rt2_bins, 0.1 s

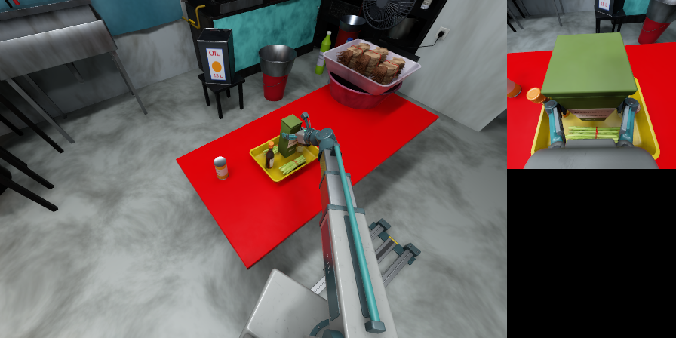R 752 430 208, 36 79 -50, 91 -42 0, 67. Base. Camera 18 207 926, 51 30 -81, 51 -86 0

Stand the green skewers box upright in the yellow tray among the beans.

0 127 128 116 128 128 128 93 128 128 128
